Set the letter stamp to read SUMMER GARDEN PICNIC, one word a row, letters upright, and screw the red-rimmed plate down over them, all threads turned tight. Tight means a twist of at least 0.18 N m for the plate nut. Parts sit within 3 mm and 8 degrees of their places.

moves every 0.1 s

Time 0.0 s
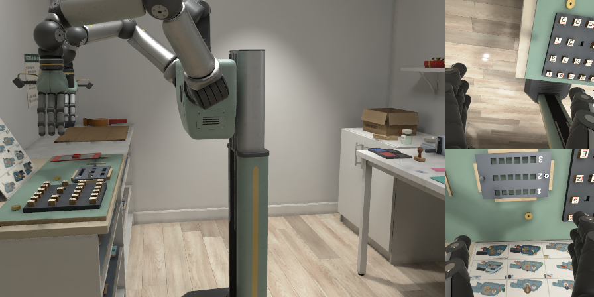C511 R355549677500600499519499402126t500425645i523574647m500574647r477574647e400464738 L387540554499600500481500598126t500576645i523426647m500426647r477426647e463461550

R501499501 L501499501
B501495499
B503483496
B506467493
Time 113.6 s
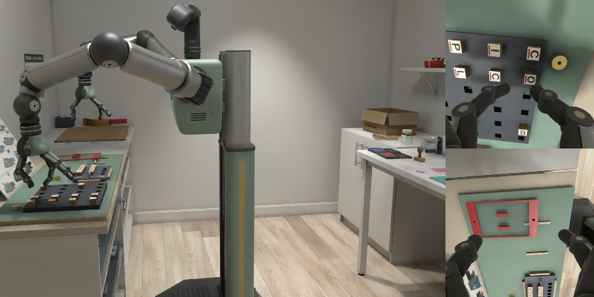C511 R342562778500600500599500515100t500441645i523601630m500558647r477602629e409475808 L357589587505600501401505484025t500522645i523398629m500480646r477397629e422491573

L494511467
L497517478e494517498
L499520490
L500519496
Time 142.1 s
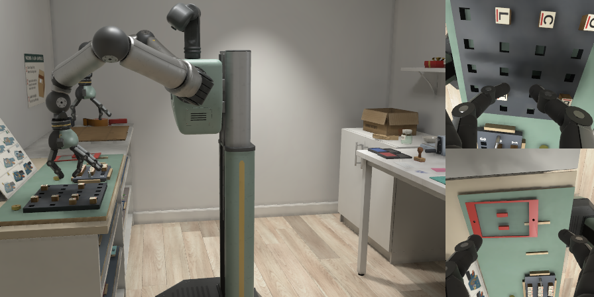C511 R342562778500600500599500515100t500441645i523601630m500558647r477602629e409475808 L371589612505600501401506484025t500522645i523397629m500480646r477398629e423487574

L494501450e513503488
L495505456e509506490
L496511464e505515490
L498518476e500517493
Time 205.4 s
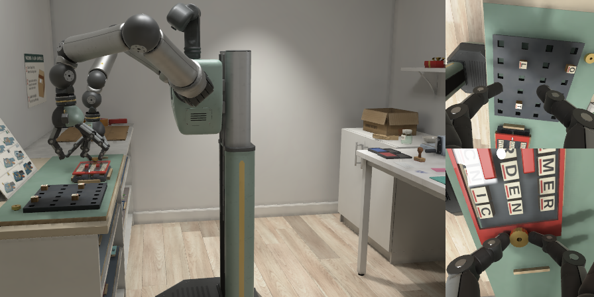C511 R369594706500600500400500491021t500479645i523603628m500518646r477605627e386472762 L384567593505600501401505484044t500531645i523397629m500470646r477398629e446481564

Rt500503500m500487495r500500499
R501499501t500505500m500487495
Rt500506500r500503497
Rt500508499r500505496
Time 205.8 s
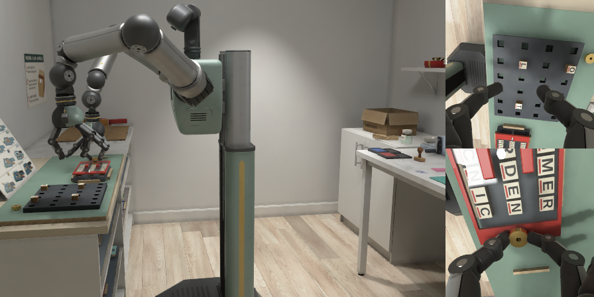C511 R369594706500600500400500491019t500479646i523603628m500516645r477602630e386472762 L384567593505600501401505484044t500531645i523397629m500470646r477398629e446481563

Rt500509498
Rt500510496r500502498
hold
hold
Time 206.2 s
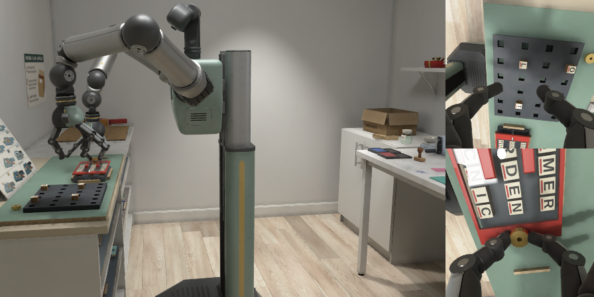C511 R369594706500600500400500491019t500480645i523603628m500517646r477605627e386472762 L384567593505600501401505484044t500531645i523397629m500470646r477398629e446481563

R501499501500503500500
R501499501500522500500
R501499501500543500500e493514510
R500499501500553501500e490520514
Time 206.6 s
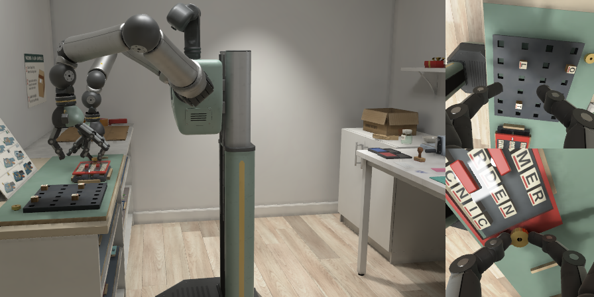C511 R369594706500600500406500533019t500481645i523603628m500517646r477605627e385475764 L384568593505600501401505484044t500531645i523397629m500470646r477398629e446481563

R500499501499555501500
R501499501499555500500
R501499501500555500500
R501499501500554500500e497508502
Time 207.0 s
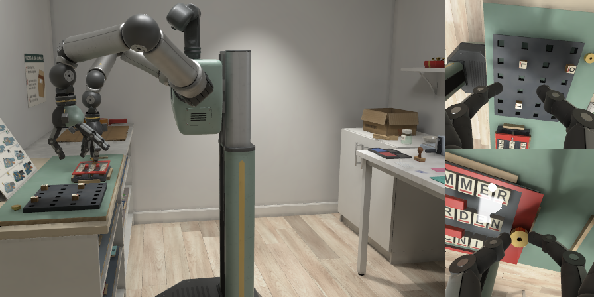C511 R369594706500600500460500592019t500480645i523603628m500517646r477605627e382482769 L384567593505600501401505484044t500531645i523397629m500470646r477398629e446481563

R501499501500555500500
R501499501500554500500
R501499501500554500500
R501499501500555501500
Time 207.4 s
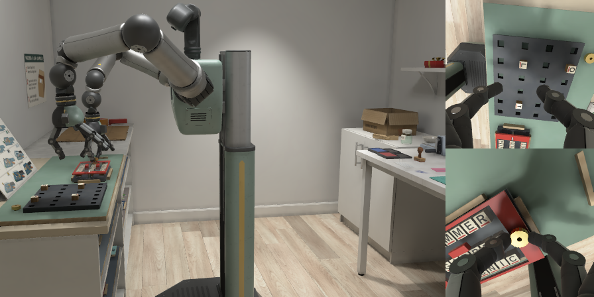C511 R369594706500600500539500592019t500480645i523603628m500517646r477605627e380486771 L384567593505600501401505484044t500531645i523397629m500470646r477398629e446481563

R501499500500556501500e497508502
R501499500500555500500
R500499501500554500500
R500499501500554500500e497508503
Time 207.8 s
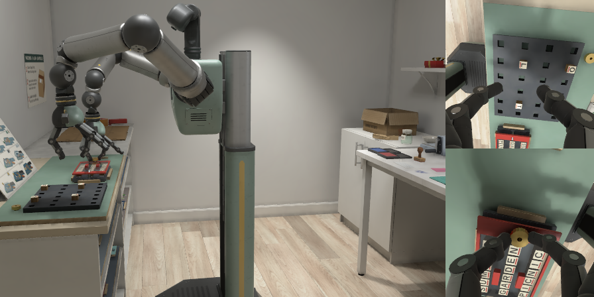C511 R369594706500600500594500534019t500481645i523603628m500517646r477605627e379490773 L384567593505600501401505484044t500531645i523397629m500470646r477398629e446481563

R500499501500555501500e499502500
R501499501500555501500
R501498501499555500500e499506502
R501499501499554500500
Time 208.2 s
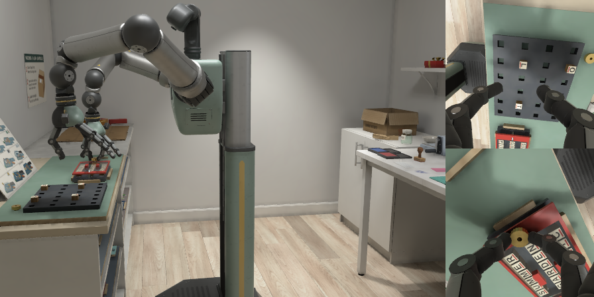C511 R369594706500600500589500454019t500481645i523603628m500517646r477605627e379492773 L384567593505600501401505484044t500531645i523397629m500470646r477398629e446481563

R501499501500554500500
R501498501500555500500
R501499501500555500500e499502500
R501499501500555501500
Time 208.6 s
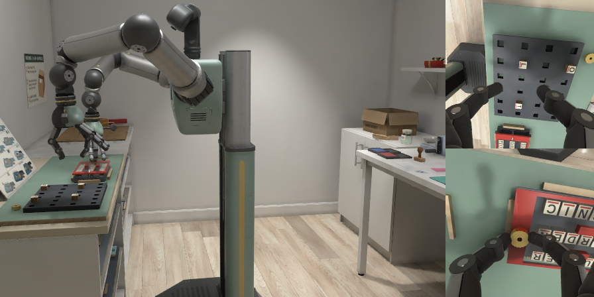C511 R369594706500600500527500404019t500481645i523603628m500517646r477605627e378495774 L384567593505600501401505484044t500531645i523397629m500470646r477398629e446481563

R501498501500554501500e501496498
R501499501499554500500e502494498
R501498501499554500500
R501498501500555500500
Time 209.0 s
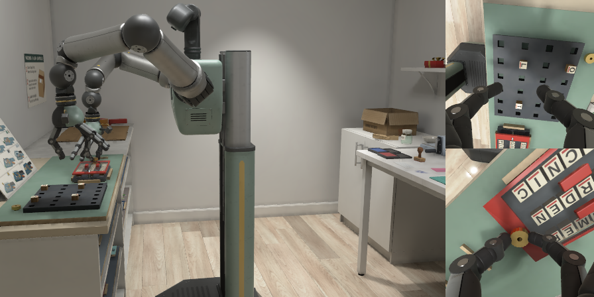C511 R369594706500600500449500414019t500481645i523603628m500517646r477605627e378494774 L384567593505600501401505484044t500531645i523397629m500470646r477398629e447481563

R501499501500555500500e498507501
R501499501500555501500e499502500
R501498501500552501500e500498500
R501498501500532500500
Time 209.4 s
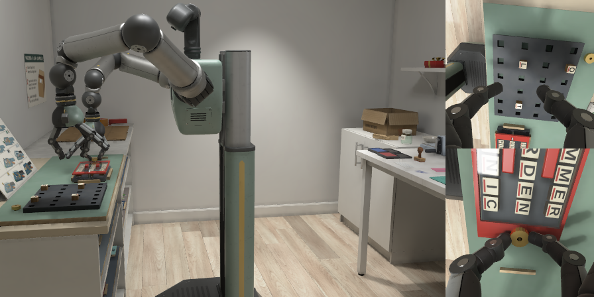C511 R369594706500600500404500473019t500481645i523603628m500517646r477605627e378495774 L384567593505600501401505484044t500531645i523397629m500470646r477398629e446481563

R501499501499512500500
hold
R501498501
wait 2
R501498501
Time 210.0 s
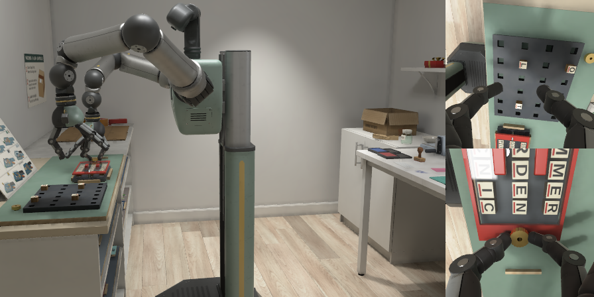C511 R369594706500600499403500477019t500481645i523603628m500517646r477605627e378496775 L384567593505600501401505484044t500531645i523397629m500470646r477398629e446481563

hold
hold
R501498501500498500500t500500499m500493498r500499501
R501498501500496500500t500501500m500499500r500501500
R501498501500495500500t500499500m500501500
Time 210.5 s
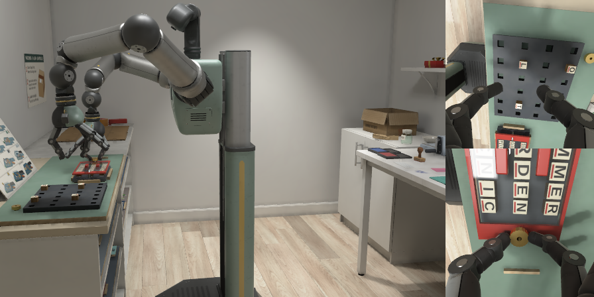C511 R369594706500600500404500473021t500479645i523603628m500518646r477605627e378496775 L384567593505600501401505484044t500531645i523397629m500470646r477398629e447481563

R501498501500490500500
R501499501500473500500m500501500
R501500501500455500500t500499500m500501500e501494496
R501500501500447500500t500495500m500505500
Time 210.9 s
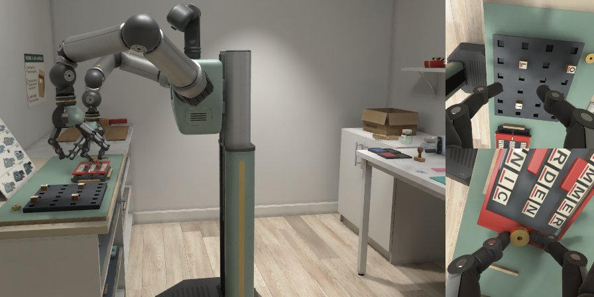C511 R369594706500600500427500431024t500478645i523603628m500520646r477604628e378494774 L384567593505600501401505484044t500531645i523397629m500470646r477398629e446481563

R501499501500447500500t500494499m500506500r500499500e502491495
R501499501500447500500i500500501m500505500r500499501
R501499500500446500500t500498499m500502500
R501500501500446500500r500502498e502491495
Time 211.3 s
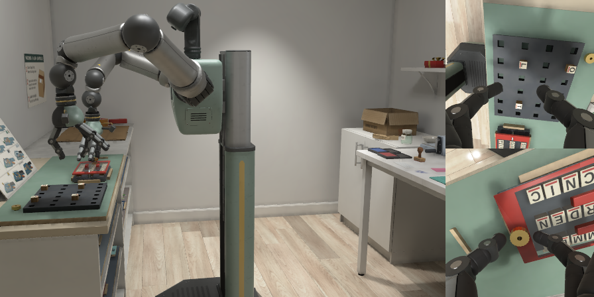C511 R369594706500600500498500400034t500473645i523603629m500525646r477602630e379491773 L384567593505600501401505484044t500531645i523397629m500470646r477398629e446481563

R501500501500445500500r500501499
R501499501500445500500
R501499501500446500500e503491494
R501499501500447500500
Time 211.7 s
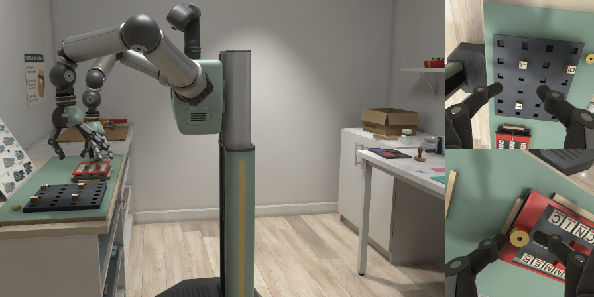C511 R369594706500600500572500430034t500474644i523602630m500525646r477602630e380486771 L384568593505600501401505484044t500531645i523397629m500470646r477398629e446481563

R501499501500446500500
R501499501500446500500e503491494
R500499501500446500500
R501499500500446500500
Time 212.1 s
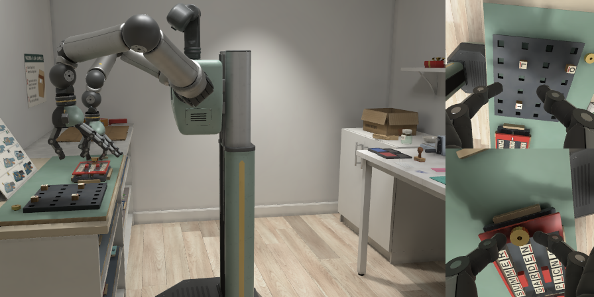C511 R369594706500600500600500503034t500474644i523601630m500525646r477602630e382482769 L384567593505600501401505484044t500531645i523397629m500470646r477398629e446481564

R501500501500446500500e503490493
R501500501500446500500e501496496
R501499501500446500500e499502500
R501499501500446500500
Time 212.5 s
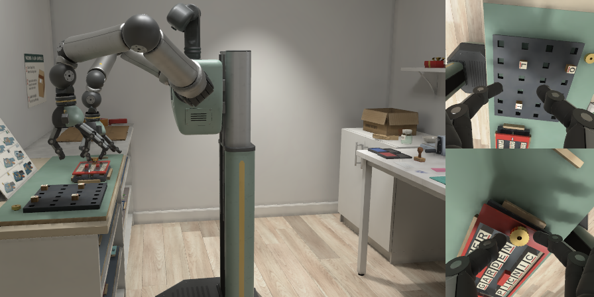C511 R369594706500600500566500575034t500474644i523601630m500525646r477602630e382480768 L384567593505600501401505484044t500531645i523397629m500470646r477398629e446481564

R501499501500447500500e500500500
R501499501500446500500e499502501
R501500501500446500500
R500499501500446500500e499500499
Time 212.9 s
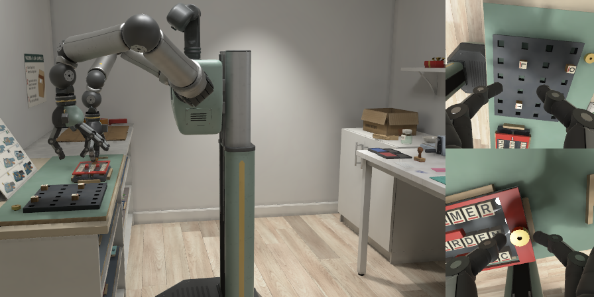C511 R369594706500600500491500600034t500474644i523601630m500525646r477602630e382480768 L384567593505600501401505484044t500531645i523397629m500470646r477398629e446481564

R501499501500446500500e499503501
R501500501500446500500
R501500501500446500500e500500499
R501499500500446500500e498503500
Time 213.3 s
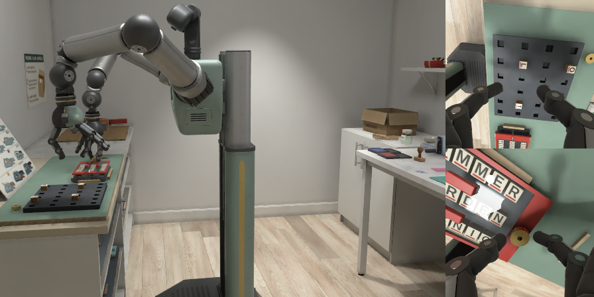C511 R369594706500600500422500563034t500474644i523601630m500525646r477602630e383480768 L384567593505600501401505484044t500531645i523397629m500470646r477398629e447481564

R501499501500448500500
R501499501500459500500
R501499501500471500500
R501500501500477500500
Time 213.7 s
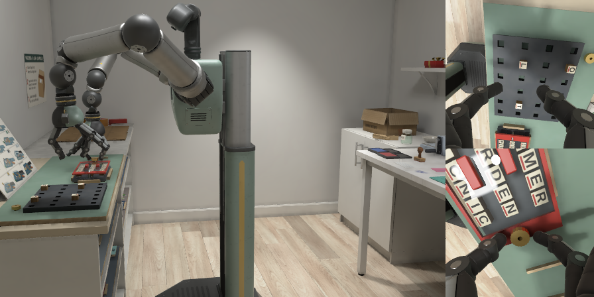C511 R369593706500600500401500511034t500474644i523601630m500525646r477602630e383479767 L384567593505600501401505484044t500531645i523397629m500470646r477398629e446481564

R501500500500478500500e506485487
R501500500500480500500e516466471
R501498501500489500500e515472475
R501498502
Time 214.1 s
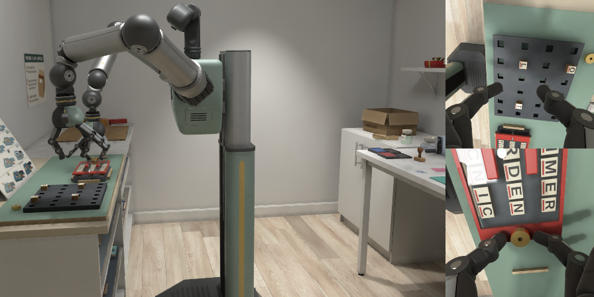C511 R369593706500600500401500489034t500474644i523601630m500525646r477602630e388469759 L384568593505600501401505484044t500531645i523397629m500470646r477398629e446481564

hold
hold
hold
hold
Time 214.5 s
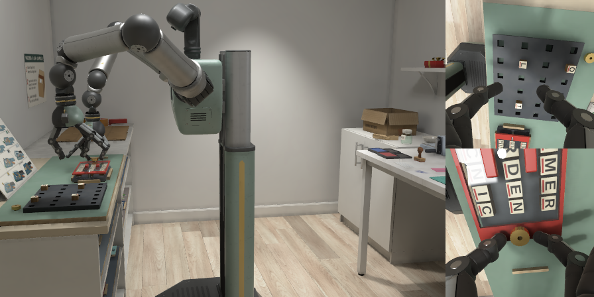C511 R369594707500600500401500489034t500474644i523601630m500525646r477602630e388469759 L384567593505600501401505484044t500531645i523397629m500470646r477398629e446481564

R501500500
hold
hold
Rt500502500i500504496m500496500r500504496
Rt500507501m500490499
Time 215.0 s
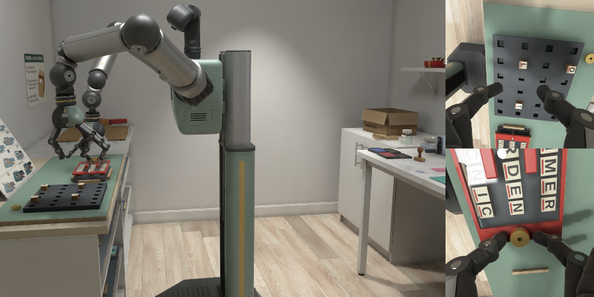C511 R369594706500600500401500489031t500474644i523602630m500523646r477602630e388469759 L384567593505600501401505484044t500531645i523397629m500470646r477398629e446481564

Rm500489498
Rt500505500m500489497
Rm500488496
Rt500503499m500487495
Rt500505499
Rt500507498
Rt500509498
Rt500511498
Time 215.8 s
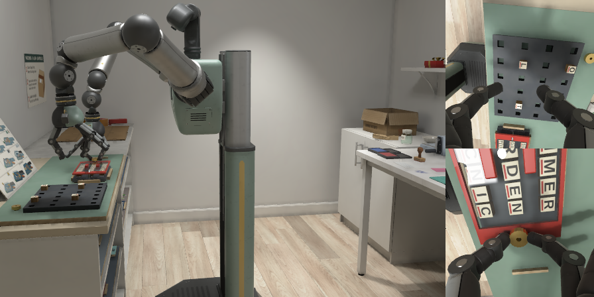C511 R369594706500600500401500489020t500479645i523603629m500517645r477603629e388469759 L384567593505600501401505484044t500531645i523397629m500470646r477398629e446481563

Rt500512497
hold
R501499501500503500500
R500499501500522500500e494510508
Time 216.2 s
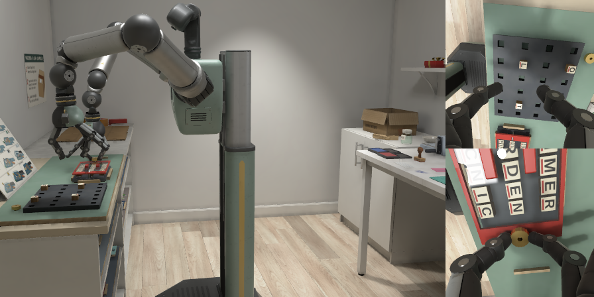C511 R369594706500600500400500494019t500481645i523603629m500518646r477603628e388469759 L384567593505600501401505484044t500531645i523397629m500470646r477398629e446481563

R500499501500543500500e487524520
R500499501500554501500e485529522
R500499501500555501500
R501499501500555500500
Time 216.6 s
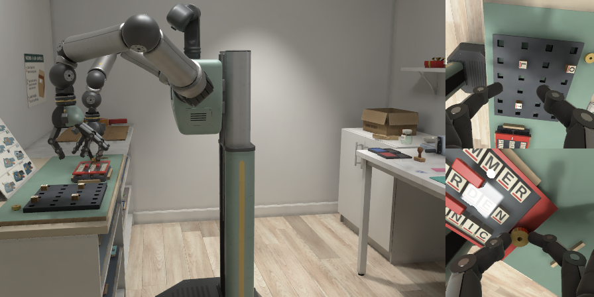C511 R369594706500600500425500566019t500481646i523603629m500518646r477603628e383479767 L384567593505600501401505484044t500531645i523397629m500470646r477398629e446481564

R501499501500555500500e496509505
R501499501500555501500
R501499501500555501500
R501499501499554500500
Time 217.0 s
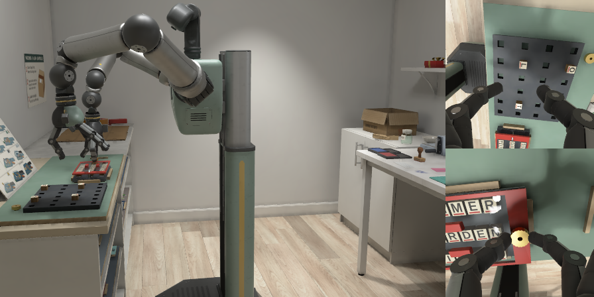C511 R369594706500600500497500600019t500481646i523603629m500518646r477604628e381483769 L384567593505600501401505484044t500531645i523397629m500470646r477398629e447481563

R501499501499555500500e497509504
R501499501500556500500
R501499501500554500500
R501499501500555500500
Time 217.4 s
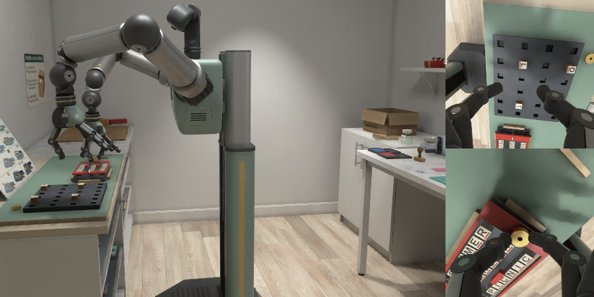C511 R369594706500600500571500570019t500481646i523603628m500518646r477604628e380487772 L384567593505600501401505484044t500531645i523397629m500470646r477398629e446481563

R501499501500555500500e497509501
R501499501500554500500
R501499500500555501500e499503500
R501499501500555501500
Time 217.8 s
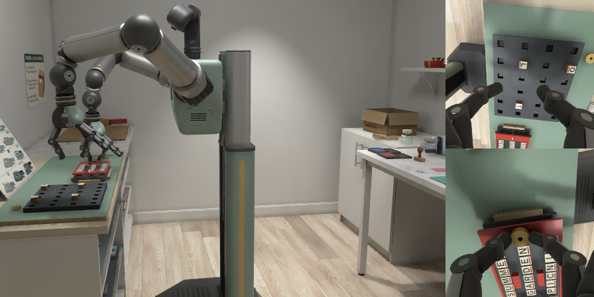C511 R369594706500600500600500496019t500481646i523603628m500518646r477604628e379490773 L384567593505600501401505484044t500531645i523397629m500470646r477398629e446481563

R501498500500554500500e498505501
R501499500499555500500
R500499501500555500500
R501499501500554500500e498507501
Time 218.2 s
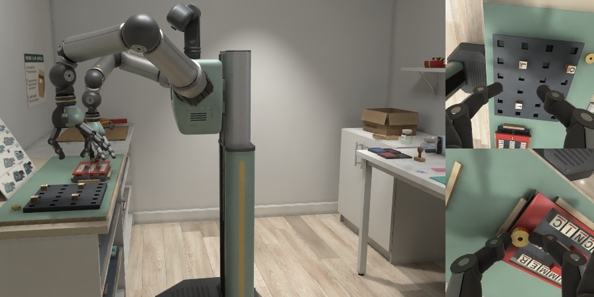C511 R369594706500600500565500424019t500481645i523604628m500518646r477604628e378494774 L384567593505600501401505484044t500531645i523397629m500470646r477398629e446481563

R501499501500554500500
R501498501500555501500e501496499
R501499501500554501500e501495498
R501499501499555500500
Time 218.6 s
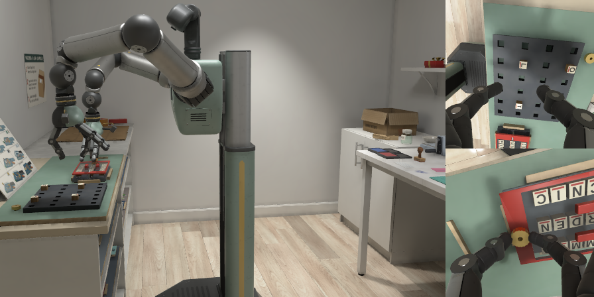C511 R369594706500600500490500401019t500481646i523604628m500518646r477604628e378493774 L384567593505600501401505484044t500531645i523397629m500470646r477398629e447481563

R501499501499556500500e499505502
R500498501500555500500e499501499
R501498501500555500500
R501499501500555501500e498507501
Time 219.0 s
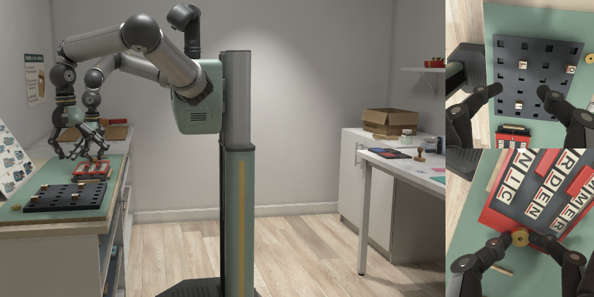C511 R369594706500600500420500440019t500481646i523604628m500518646r477604628e378496775 L384567593505600501401505484044t500531645i523397629m500470646r477398629e446480563

R501499501500551501500
R501498501500532500500
R501499501499512500500
hold
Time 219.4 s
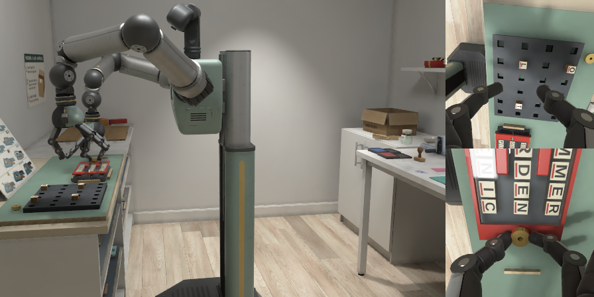C511 R369594706500600500403500475019t500481646i523604628m500518646r477604628e377498775 L384567593505600501401505484044t500531645i523397629m500470646r477398629e446481563

hold
R501498501500498500500t500499500m500490497r500501499
R501498501500496500500t500499500i500501499m500496499
R501499501500494500500i500501500m500501500r500501500
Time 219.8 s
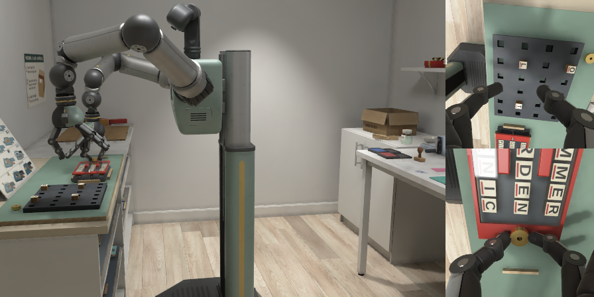C511 R369594706500600500404500471021t500479646i523603628m500518646r477604628e377498775 L384567593505600501401505484044t500531645i523397629m500470646r477398629e446481563

R501499501500490500500
R501499501500473500500t500500499m500501500e501494496
R501499501500456500500i500501500m500501500r500501500
R501500501500447500500t500497500m500503500
